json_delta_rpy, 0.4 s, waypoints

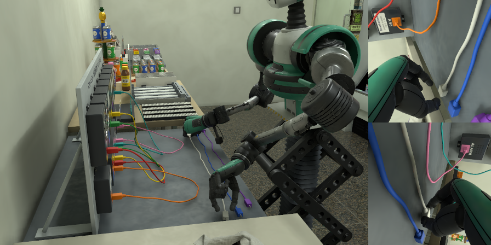R 365 -288 772, 2 -78 -63, 100 1 1, 2, tips 15 35 124, 15 60 126, 7 45 63, -10 42 56, -22 42 51. L 378 339 792, 12 78 -62, -99 15 1, 14, tips 15 -27 125, 15 -67 126, 7 -44 74, -9 -40 66, -21 -39 59. Base. Camera 626 1168 1336, -15 -93 -32, -99 16 -1

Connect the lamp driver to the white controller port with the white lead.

{"right": {"position": {"x": -0.2, "y": -0.1, "z": -1.4}, "rotation": {"roll": 0.1, "pitch": 0.2, "yaw": 0.0}, "grip": 0.00, "thumb": {"thumb_x": 1.9, "thumb_y": 19.6, "thumb_z": -7.6}, "index": {"index_x": 3.8, "index_y": -22.1, "index_z": -8.6}, "middle": {"middle_x": -0.1, "middle_y": 0.1, "middle_z": 0.5}, "ring": {"ring_x": -0.5, "ring_y": -0.5, "ring_z": 0.5}, "little": {"little_x": 0.6, "little_y": -0.7, "little_z": 0.1}}, "left": {"position": {"x": -1.3, "y": 0.3, "z": -20.3}, "rotation": {"roll": 0.0, "pitch": -0.2, "yaw": -4.1}, "grip": 0.15, "thumb": {"thumb_x": -0.6, "thumb_y": -0.1, "thumb_z": 0.1}, "index": {"index_x": -0.2, "index_y": 0.4, "index_z": 0.1}, "middle": {"middle_x": 0.0, "middle_y": -0.1, "middle_z": 0.2}, "ring": {"ring_x": 0.0, "ring_y": 0.0, "ring_z": 0.2}, "little": {"little_x": 0.0, "little_y": 0.2, "little_z": 0.1}}}
